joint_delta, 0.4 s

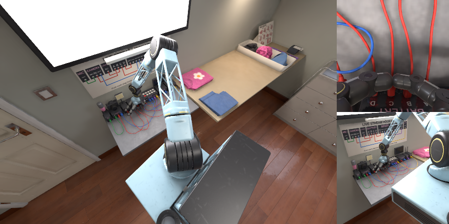R joints 39 64 29 97 -48 30 -64, 719 -189 31, 5 6 -100, 14 99 6, 0, tips 0 -11 157, 30 127 155, 0 8 160, -30 127 155. Torso joints 633. Base. Camera -11 151 994, 41 -42 -81, -72 -69 0

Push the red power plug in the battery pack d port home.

R502508508485504509488501t500501500i500501499m500497499r500501499
